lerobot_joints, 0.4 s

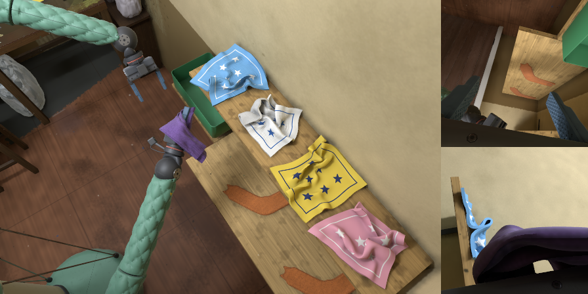R joints 19 6 -34 97 -7 3 -77, 834 122 1176, 74 57 36, -39 -7 92, 4. L joints 84 59 -107 93 131 -51 -79, 787 322 1087, 0 -67 -74, 100 1 0, 90. Torso joints 930. Base. Camera 624 -423 2079, 23 37 -90, 83 -55 -2
{"right_j1.pos": 18.8, "right_j2.pos": 5.9, "right_j3.pos": -33.6, "right_j4.pos": 96.9, "right_j5.pos": -7.2, "right_j6.pos": 2.7, "right_j7.pos": -77.4, "right_grip.pos": 3, "left_j1.pos": 84.1, "left_j2.pos": 59.3, "left_j3.pos": -106.9, "left_j4.pos": 92.6, "left_j5.pos": 130.7, "left_j6.pos": -50.7, "left_j7.pos": -79.3, "left_grip.pos": 82, "t1.pos": 929.8, "forward.pos": 0.0, "left.pos": 0.0, "turn_left.pos": 0.0}

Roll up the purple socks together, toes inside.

{"right_j1.pos": 18.7, "right_j2.pos": 6.1, "right_j3.pos": -33.7, "right_j4.pos": 96.7, "right_j5.pos": -7.0, "right_j6.pos": 3.1, "right_j7.pos": -76.5, "right_grip.pos": 2, "left_j1.pos": 84.1, "left_j2.pos": 59.2, "left_j3.pos": -106.9, "left_j4.pos": 92.6, "left_j5.pos": 130.7, "left_j6.pos": -50.6, "left_j7.pos": -79.2, "left_grip.pos": 82, "t1.pos": 929.9, "forward.pos": 0.0, "left.pos": -0.1, "turn_left.pos": 0.0}
